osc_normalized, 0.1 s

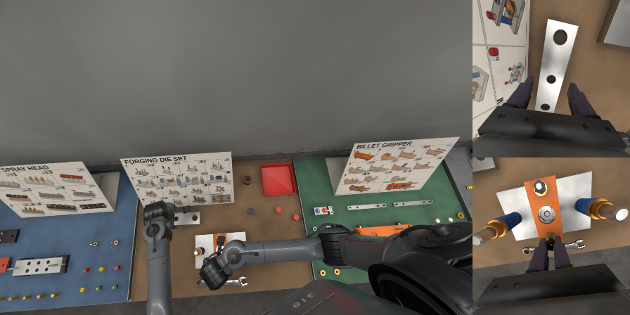R 159 70 114, 0 0 -100, -42 -91 0, 16. L 414 173 54, 0 0 -100, -90 44 0, 68. Base. Head -29 69. Camera 209 -27 996, 32 -17 -93, -48 -88 0

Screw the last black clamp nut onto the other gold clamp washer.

[0.000, -0.001, -0.029, 0.000, 0.000, 0.000, 1.00, 0.000, 0.000, 0.000, 0.000, 0.000, 0.000, -0.44, 0.000, 0.000, 0.000, 0.000, 0.000]
